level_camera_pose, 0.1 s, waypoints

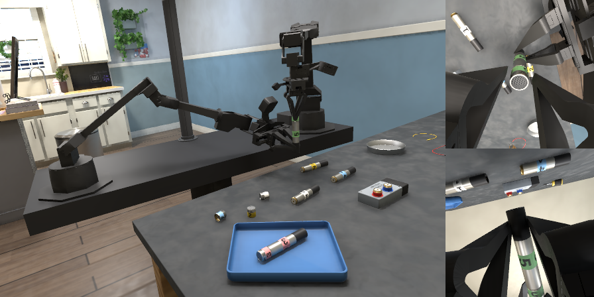R 187 270 861, 65 25 -72, 74 2 67, 19. L 192 178 858, 0 100 -1, 9 1 100, 31. Camera 370, -3 29 96, 99 10 0
R547567465565525428574502567019 L548545465500600499509501600031

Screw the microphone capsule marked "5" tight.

R547567465564526428574502567009 L548545465500600499467501594031
